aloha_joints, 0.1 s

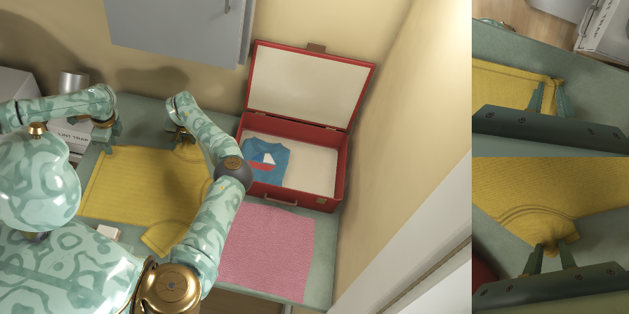R joints 96 12 -99 61 -123 82 -159, 656 -81 16, 23 2 -97, -12 99 -1, 30. L joints 87 26 -84 83 112 -107 7, 558 133 14, -1 0 -100, 99 13 -1, 25. Torso joints 252. Base. Camera -136 -354 1114, 57 8 -81, 25 -96 8
[1.513, 0.462, -1.458, 1.443, 1.947, -1.871, 0.124, 0.23, 1.675, 0.209, -1.728, 1.056, -2.151, 1.431, -2.769, 0.27, 0.252, 0.000, 0.000, 0.000]

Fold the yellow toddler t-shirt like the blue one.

[1.507, 0.465, -1.461, 1.453, 1.942, -1.866, 0.128, 0.20, 1.672, 0.211, -1.729, 1.059, -2.152, 1.428, -2.766, 0.23, 0.251, 0.000, 0.000, 0.000]
